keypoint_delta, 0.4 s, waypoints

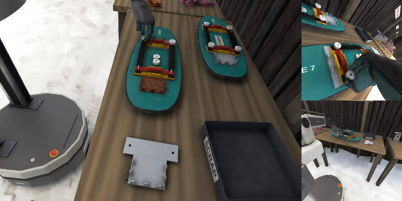R 20 417 756, -2 100 0, 51 1 -86, 20, tips 16 30 122, 24 64 123, 7 65 123, -8 28 69, -16 30 59. Base. Camera 1338, 8 73 68, 99 -10 0

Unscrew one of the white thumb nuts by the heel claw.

R498501499497499472506499533t500514495i499494499m499491497r500500495l500501498 B500500500
